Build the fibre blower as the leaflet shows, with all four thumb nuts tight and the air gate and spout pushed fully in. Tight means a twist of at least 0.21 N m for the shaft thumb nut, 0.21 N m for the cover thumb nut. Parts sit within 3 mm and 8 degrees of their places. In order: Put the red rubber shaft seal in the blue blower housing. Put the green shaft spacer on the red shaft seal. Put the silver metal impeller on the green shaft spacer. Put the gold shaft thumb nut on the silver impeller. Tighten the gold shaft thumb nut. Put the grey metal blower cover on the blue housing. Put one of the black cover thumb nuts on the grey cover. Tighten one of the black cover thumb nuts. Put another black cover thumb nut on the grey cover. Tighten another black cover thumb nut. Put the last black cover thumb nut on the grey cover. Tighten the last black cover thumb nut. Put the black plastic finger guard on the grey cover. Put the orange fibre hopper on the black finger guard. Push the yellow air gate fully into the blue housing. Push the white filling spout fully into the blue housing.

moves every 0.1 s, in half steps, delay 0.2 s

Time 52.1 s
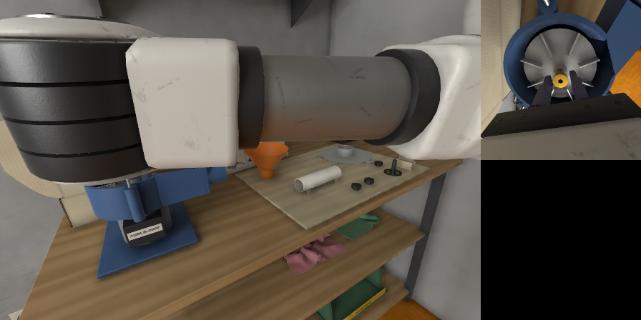C521 R436548363500600500591500459034e479501284

R500500500498390501500
R500500500498390501500e502490499
R500500500500390500500
R500500500500390500500
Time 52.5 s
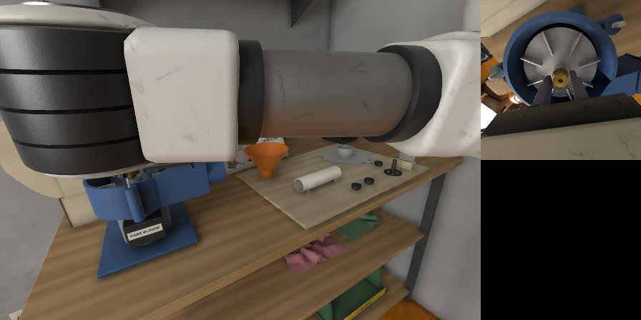C521 R436547362500600500592500538034e479500284

R500500500500390500500e500496500
R500500500500390500500
R500500500498390501500e502490499
R500500500498390501500
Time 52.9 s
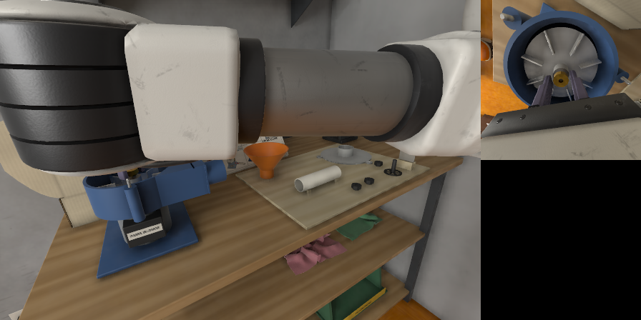C521 R436548363500600500534500594034e480499284

R500498500500392500500e503490496
R500500500500392500500
R500500500500390500500e503492496
R500500500500390500500
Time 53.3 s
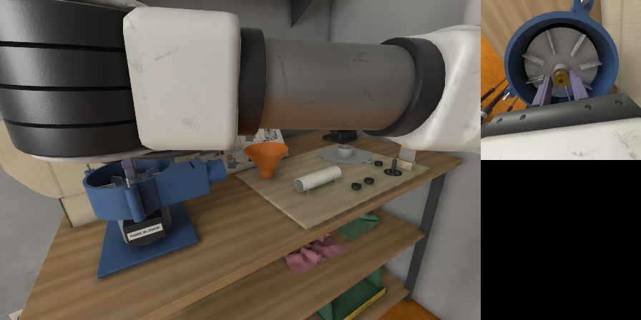C521 R436547362500600500455500589034e480497284

R499500498498390501500e502490499
R500500500498390501500
R500500500500414500500
R500500500500458500500
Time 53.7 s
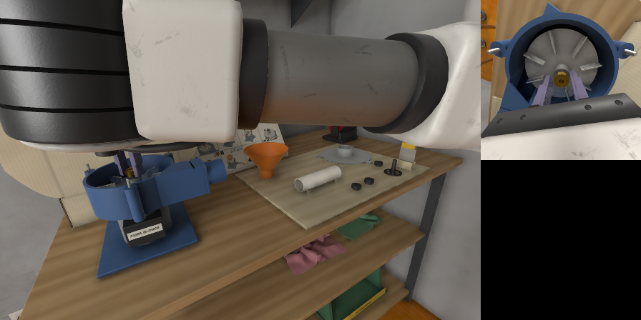C521 R436547362500600500404500527034e480496284

R500500500
hold
R500500500500502500466
R500500500
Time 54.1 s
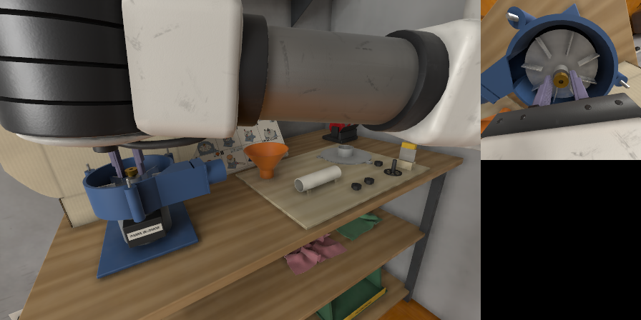C521 R436547362500600500401500488034e480496284

hold
hold
hold
hold
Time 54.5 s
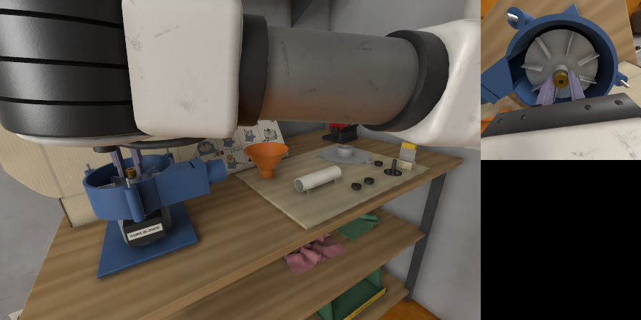C521 R436547362500600500401500489027e480496284

R502500499500524500500e500496500
R502500499500568500500
R503500501502600499500e498504501
R503500501502610499500
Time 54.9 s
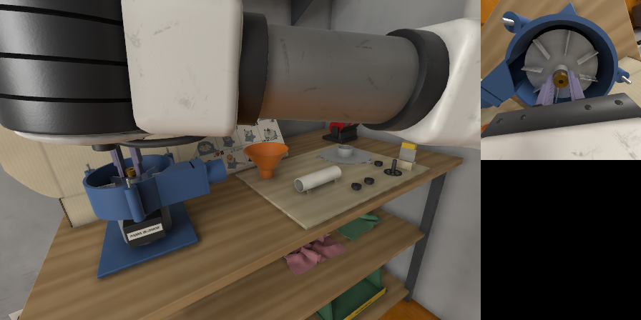C521 R435547362500600500400500503026e480495284

R503500501502610499500
R503500501502610499500e498506501
R504500500501612497500
R504500500501612497500e501506497
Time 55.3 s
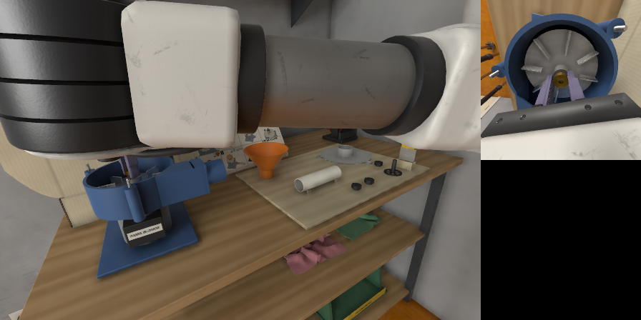C521 R435548362500600500432500574026e480497284

R504500498501612497500
R504500498499610498500e500506500
R504500498500610500500
R504500498499612498500e501506497
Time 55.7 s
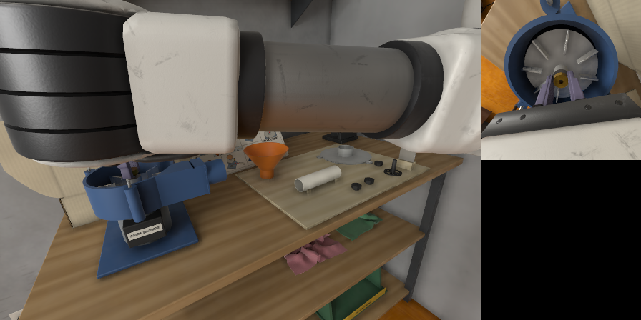C521 R435548363500600500508500600026e480498284

R505500497499612498500
R504500495499610498500e498504501
R504500495499610498500
R503500496499612498500e500502500
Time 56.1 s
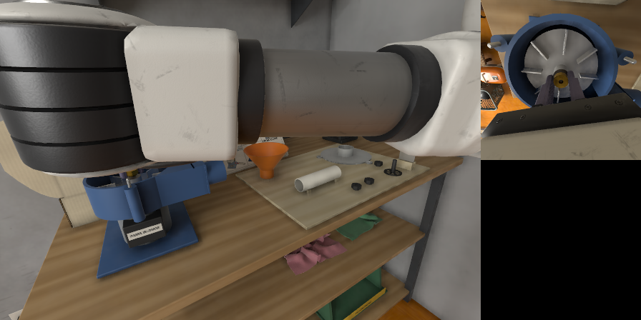C521 R435548363499600500579500562026e479500284

R503500496499612498500
R503500496499610498500e500502500
R502500495499610498500
R502500495499610498500e501502497
